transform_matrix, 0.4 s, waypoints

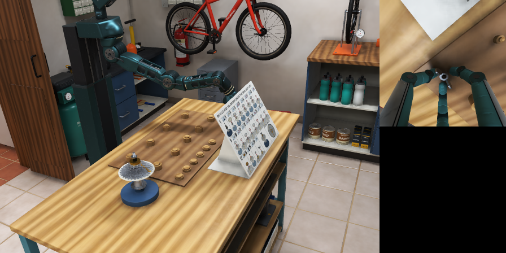R 716 79 26, 0 0 -100, -95 -31 0, 30, tips 0 -19 153, 22 13 154, -22 13 154. Base. Camera 1261 -1551 849, -40 80 -45, 91 41 -7
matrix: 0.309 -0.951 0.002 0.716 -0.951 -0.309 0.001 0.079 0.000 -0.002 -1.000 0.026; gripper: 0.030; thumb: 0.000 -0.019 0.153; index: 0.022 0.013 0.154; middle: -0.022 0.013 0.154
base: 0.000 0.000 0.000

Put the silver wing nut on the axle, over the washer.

matrix: 0.323 -0.946 -0.002 0.715 -0.946 -0.323 0.003 0.079 -0.004 0.001 -1.000 0.019; gripper: 0.001; thumb: 0.000 -0.012 0.152; index: 0.011 0.006 0.152; middle: -0.012 0.007 0.152
